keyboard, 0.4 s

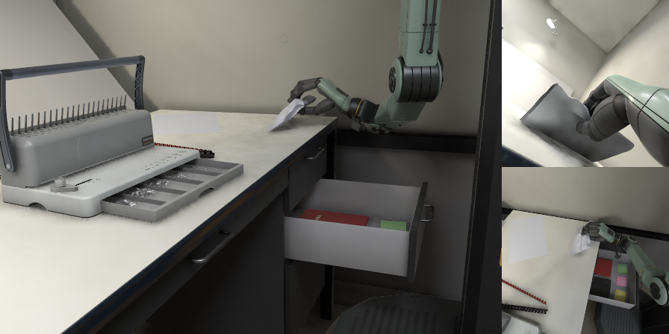R 128 236 1508, -87 34 36, -32 -94 13, 12, tips 19 39 148, 27 70 150, 5 71 150, -16 66 146. Camera 619, -1 27 96, 100 3 0

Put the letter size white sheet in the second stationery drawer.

> f10 k4 l9 x1
